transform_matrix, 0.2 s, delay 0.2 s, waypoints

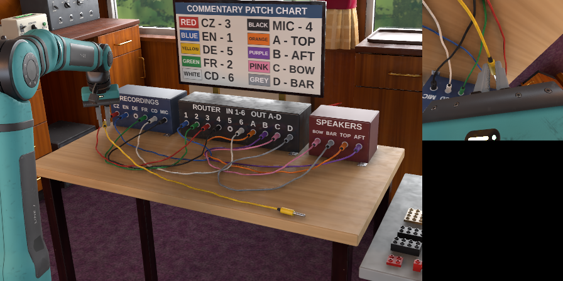R 597 446 87, 12 19 -97, -83 56 0, 12. Camera -293 -977 648, 64 68 -36, 71 -70 -5
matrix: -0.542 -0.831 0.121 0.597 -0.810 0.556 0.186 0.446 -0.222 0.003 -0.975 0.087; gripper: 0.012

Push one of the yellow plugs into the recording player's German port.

matrix: -0.794 -0.579 0.184 0.668 -0.564 0.815 0.131 0.474 -0.226 0.000 -0.974 0.077; gripper: 0.000
